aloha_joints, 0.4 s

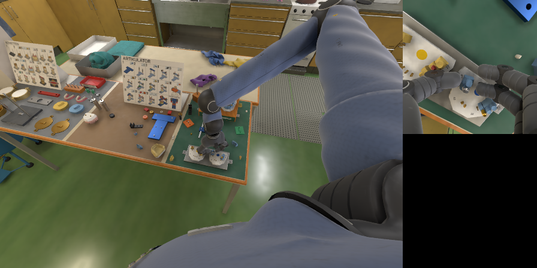R joints 97 41 -127 131 -66 -25 -95, 541 -245 36, 13 -10 -99, 0 -100 10, 21, tips 0 -24 158, 15 19 160, -15 20 161. Torso joints 784. Base. Head -20 52. Camera 127 -33 772, 58 -21 -79, -34 -94 0
[1.685, 0.717, -2.220, 2.284, -1.158, -0.439, -1.652, 0.14, 0.000, -0.024, 0.158, 0.015, 0.019, 0.160, -0.015, 0.020, 0.161, 0.784, 0.000, 0.000, 0.000, -0.349, 0.907]

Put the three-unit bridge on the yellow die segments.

[1.712, 0.683, -2.191, 2.251, -1.199, -0.338, -1.407, 0.14, 0.000, -0.022, 0.159, 0.015, 0.020, 0.160, -0.015, 0.021, 0.161, 0.795, 0.000, 0.000, 0.001, -0.349, 0.907]
